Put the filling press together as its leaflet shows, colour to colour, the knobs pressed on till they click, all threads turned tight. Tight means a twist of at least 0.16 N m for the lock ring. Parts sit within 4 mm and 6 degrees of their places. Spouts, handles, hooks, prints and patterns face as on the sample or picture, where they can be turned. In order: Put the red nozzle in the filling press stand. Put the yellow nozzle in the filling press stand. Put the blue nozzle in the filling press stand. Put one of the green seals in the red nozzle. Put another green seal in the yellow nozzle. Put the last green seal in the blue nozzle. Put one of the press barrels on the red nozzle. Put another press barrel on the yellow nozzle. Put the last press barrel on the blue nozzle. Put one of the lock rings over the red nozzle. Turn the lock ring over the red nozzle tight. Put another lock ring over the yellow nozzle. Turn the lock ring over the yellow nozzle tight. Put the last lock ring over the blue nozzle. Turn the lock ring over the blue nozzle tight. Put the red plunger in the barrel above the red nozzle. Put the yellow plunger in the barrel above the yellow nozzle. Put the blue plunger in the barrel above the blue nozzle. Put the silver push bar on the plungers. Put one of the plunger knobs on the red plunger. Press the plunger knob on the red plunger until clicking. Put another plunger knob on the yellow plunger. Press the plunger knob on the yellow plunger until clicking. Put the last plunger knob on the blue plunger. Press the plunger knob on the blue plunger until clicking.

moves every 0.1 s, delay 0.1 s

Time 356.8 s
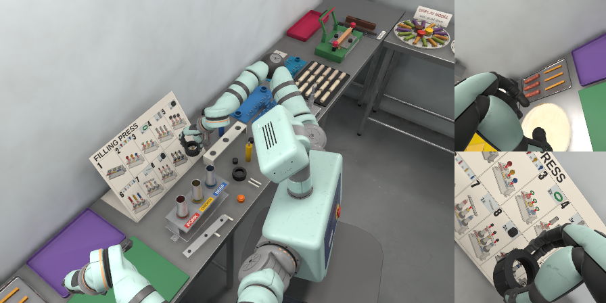C549 R470750474499600501409499542049t513508605i520570605m505570605e542696522 L423717332500600500599500489021t514484590i514438592m505463563e504690285

R491490447500491501500
R494490446499490501500
R497491446499490501500
R499491447499491501500
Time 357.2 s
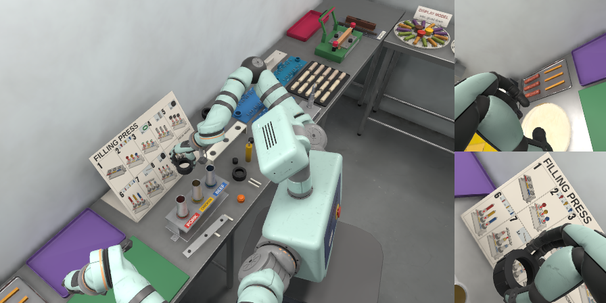C549 R465747450499600501404499529049t513508605i520570605m505570605e525692511 L423717332500600500599500489021t514484590i514438592m505463563e504690285

R499491450499493501500
R500494455500494500500
R501497463500493500500
R501501472499493501500
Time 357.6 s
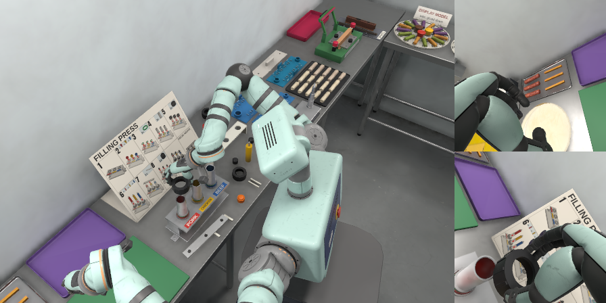C549 R465744429499600501402499518049t513508605i520570605m505570605e513689496 L423717332500600500599500489021t514484590i514438592m505463563e504690285

R501506485499495501500
R501509496499496500500
R501506501
hold
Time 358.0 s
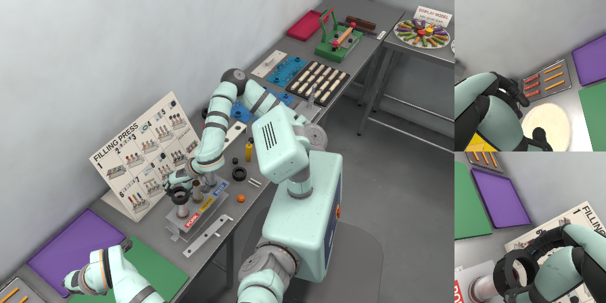C549 R465747423498600500401498511049t513508605i520570605m505570605e509690491 L423717332500600500599500489021t514484590i514438592m505463563e504690285

hold
R502498500
hold
hold
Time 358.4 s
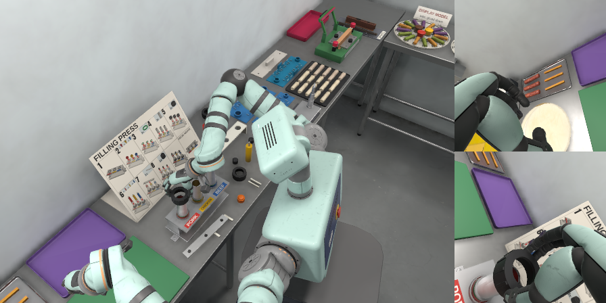C549 R465748423498600500401498511049t513508605i520570605m505570605e509691492 L423717332500600500599500489021t514484590i514438592m505463563e504690285

R501499502
R502499503
hold
hold
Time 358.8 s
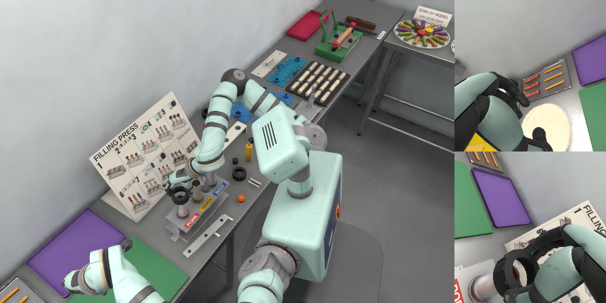C549 R465748423498600500401498511049t513508605i520570605m505570605e509691492 L423717332500600500599500489021t514484590i514438592m505463563e504690285

hold
R501505500499500501500
R501512500
R501513500499500501500
R501511500
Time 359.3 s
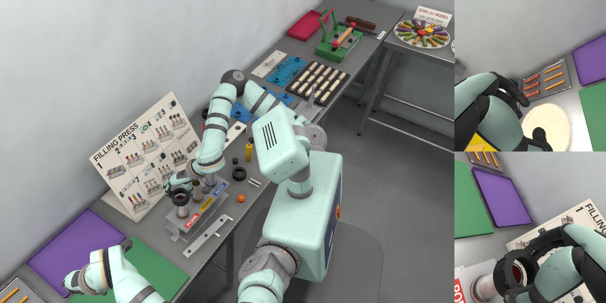C549 R465751423498600499401498511049t513508605i520570605m505570605e508693492 L423717332500600500599500489021t514484590i514438592m505463563e504690285

R502508501
R501506501
R501505500
R502504500
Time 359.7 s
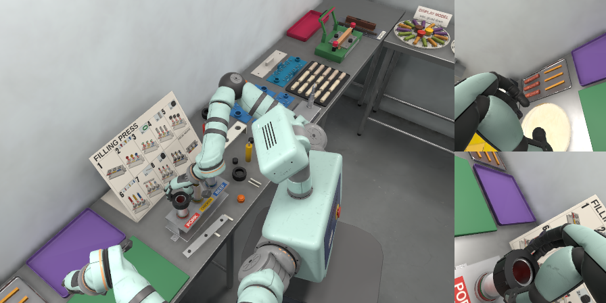C549 R465755423497600498401497511049t513508605i520570605m505570605e507695492 L423717332500600500599500489021t514484590i514438592m505463563e504690285

R502502501
hold
hold
hold
R501508500
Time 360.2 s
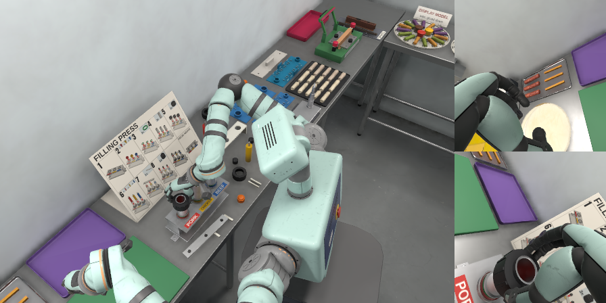C549 R465757423497600498401497511049t513508605i520570605m505570605e507696492 L423717332500600500599500489021t514484590i514438592m505463563e504690285

R501519500
R501523501501500500500
R501522501
R501517500501500500500
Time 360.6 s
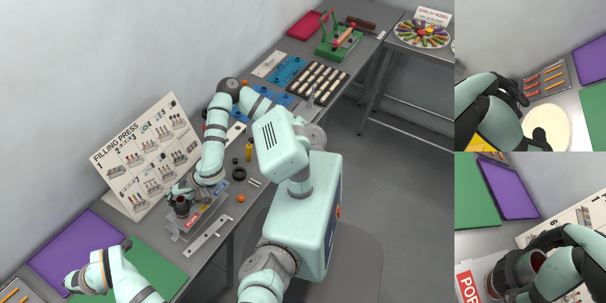C549 R465764423497600499401497511049t513508605i520570605m505570605e505700491 L423717332500600500599500489021t514484590i514438592m505463563e504690285

R502511500501498500500
R502506500501488500500
R501502501500476500500
R501499502500471500500e512514525
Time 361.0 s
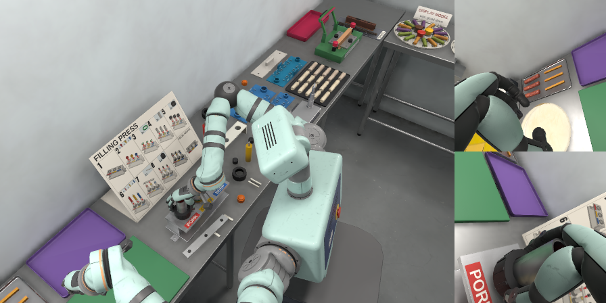C549 R465770423498600501400498503049t513508605i520570605m505570605e504703492 L423717332500600500599500489021t514484590i514438592m505463563e504690285

R501498502500472500500
R501500501499483500500
R501502500
R501500500500499500500
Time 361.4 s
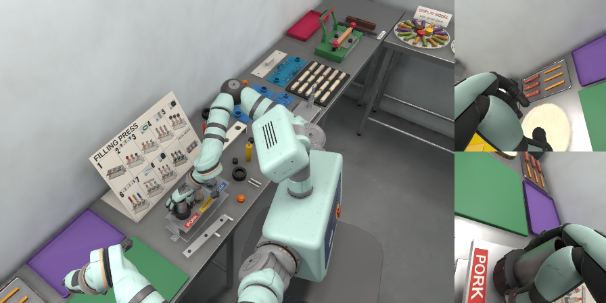C549 R465771423498600499406498467049t513508605i520570605m505571605e508708500 L423717332500600500599500489021t514484590i514438592m505463563e504689284

hold
hold
R501499500500514500500
R501499500500529500500
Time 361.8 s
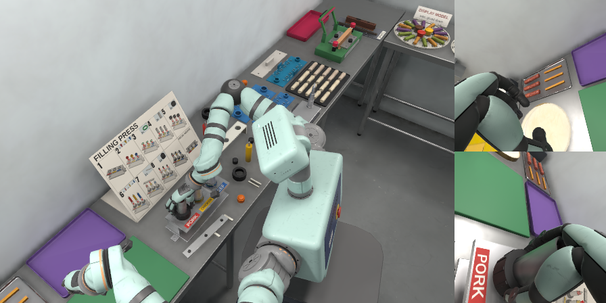C549 R465771423498600499406498466049t513509605i520570606m505571606e508708501 L423717332500600500599500489021t514484590i514438592m505463563e504689285

R501499500500541500500
R501499500500549500500
R501500500500552501500e482483449
R501499500501553501500
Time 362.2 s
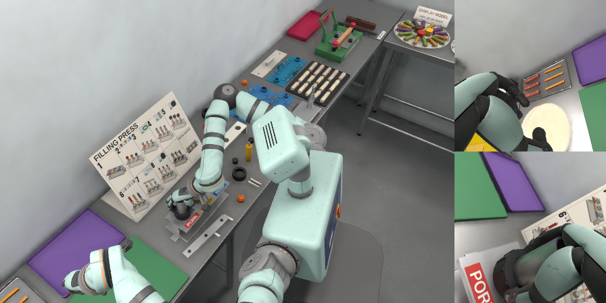C549 R464771423499600500403499523049t512509605i520570606m505571606e502703487 L423717332500600500599500489021t514484590i514438592m505463563e504690285

R501499501501553500500
R501499501500553500500
R501500501500553500500
R501500501500553500500
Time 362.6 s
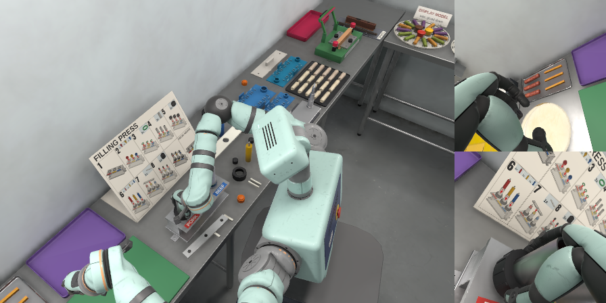C549 R464771423499600502450498586049t512509605i520570606m505571606e496700468 L423717332500600500599500489021t514484590i514438592m505463563e504690285

R502499501501552501500e494517479
R502500501501552500500
R502500501500552500500
R502499502500552501500e497514495
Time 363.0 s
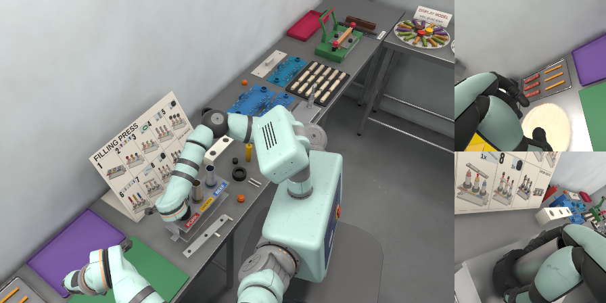C549 R464771423501600502528497596049t513509605i520570606m505570606e494706458 L423717332500600500599500489021t514484590i514438592m505463563e504689284

R502499502500552501500
R502500501499553500500e497518510
R502500501499553500500
R502499501500552500500
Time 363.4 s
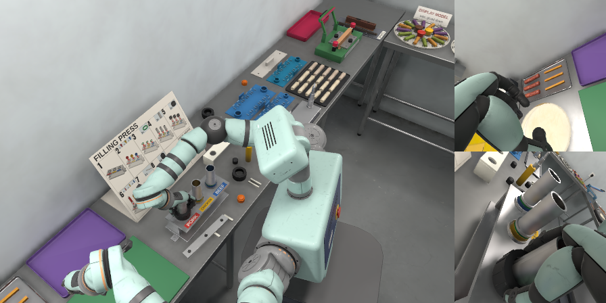C549 R464771423502600501589498546049t513508605i520570606m505570606e493713460 L423717332500600500599500489021t514484590i514438592m505463563e504689285

R502500501500552500500
R503500501500551500500
R502499501500544500500
R502499501499534501500
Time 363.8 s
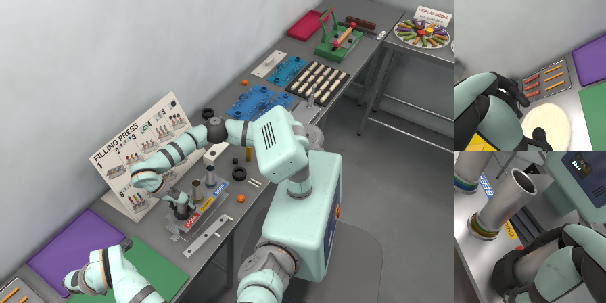C549 R464771423502600500595498470049t512508605i520569606m505570606e494729475 L423717332500600500599500489021t514484590i514438592m505463563e504690285

R502499501499519501500t502512499i499495499m500496499
R501499501500507500500t502511499
R501499500
hold
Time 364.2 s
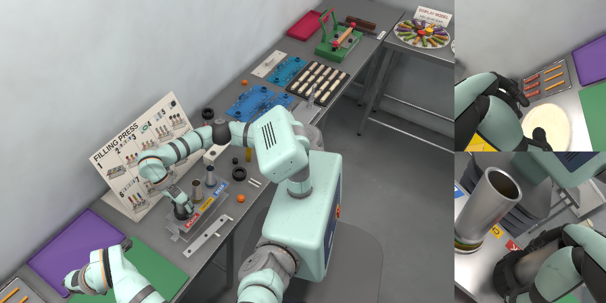C549 R464771423502600499580498441049t512508605i520570605m505570605e497737482 L423717332500600500599500489021t514484590i514438592m505463563e504690285

Rt501508500i500496500m500497500
R502499501500502500500t500503500i500499500m500499500
R502499501500503500500t500499500i500501500m500501500
R502499500500502500500t500499500i500501500m500501500
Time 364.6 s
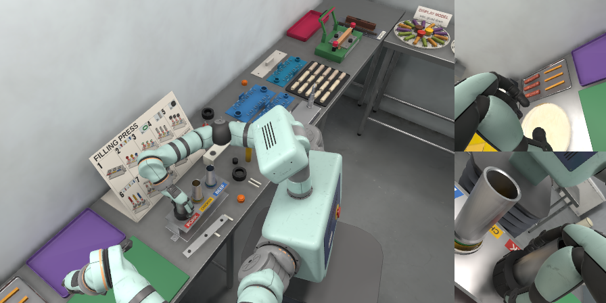C549 R464771423502600499579498439050t512508604i520570605m505571606e498738482 L423717332500600500599500489021t514484590i514438592m505463563e504690285

R501499500500499500500t501498500i500502500m500502500
R501499500500488500500t501498500i500503500m500503500
R501499500500475500500t501496500i500505500m500505500
R501499500500462500500m500503500
